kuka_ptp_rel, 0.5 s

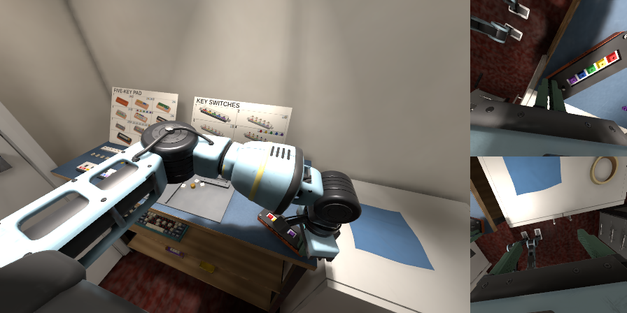R joints -3 114 41 115 -68 89 -141, 415 -377 200, 0 0 -100, 0 -100 0, 110. L joints 119 0 -100 90 93 -80 -167, 425 -82 35, 0 0 -100, 97 23 0, 5. Torso joints 409. Base. Camera 195 28 469, 76 25 -60, 32 -95 0

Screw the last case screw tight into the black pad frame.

L: PTP_REL {A1 -0.05, A2 0.02, A3 0.05, A4 -0.08, A5 -0.03, A6 -0.04, A7 2.89}
L: GRIP(20.4)
